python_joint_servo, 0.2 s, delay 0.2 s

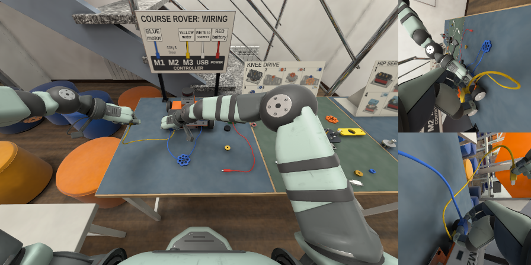R joints 122 -6 42 80 4 -9 -84, 568 133 74, 48 2 -88, -1 100 2, 6, tips 15 26 90, 15 51 92, 5 38 52, -9 36 47. L joints 162 26 -14 108 -31 -34 -103, 503 260 175, 49 1 -87, -1 100 0, 6, tips 14 -26 90, 15 -52 91, 5 -38 53, -9 -36 47. Torso joints 676. Base. Head 0 49. Camera 133 2 546, 66 0 -75, 0 -100 0
right.servo_j([2.131, -0.101, 0.734, 1.399, 0.062, -0.154, -1.461])
right.gripper.move(0.006)
right.move_thumb(0.015, 0.026, 0.090)
right.move_index(0.015, 0.051, 0.092)
right.move_middle(0.005, 0.038, 0.052)
right.move_ring(-0.009, 0.036, 0.047)
left.servo_j([2.826, 0.457, -0.250, 1.877, -0.546, -0.594, -1.794])
left.gripper.move(0.006)
left.move_thumb(0.014, -0.026, 0.090)
left.move_index(0.015, -0.052, 0.091)
left.move_middle(0.005, -0.038, 0.053)
left.move_ring(-0.009, -0.036, 0.047)
torso.move(0.676)
base.move(0.000, 0.000, 0.000)
head.move(0.000, 0.850)

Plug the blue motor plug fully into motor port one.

right.servo_j([2.128, -0.109, 0.727, 1.379, 0.060, -0.168, -1.472])
right.gripper.move(0.000)
right.move_thumb(0.015, 0.034, 0.086)
right.move_index(0.016, 0.042, 0.087)
right.move_ring(-0.009, 0.036, 0.046)
left.gripper.move(0.000)
left.move_thumb(0.014, -0.033, 0.087)
left.move_index(0.016, -0.044, 0.087)
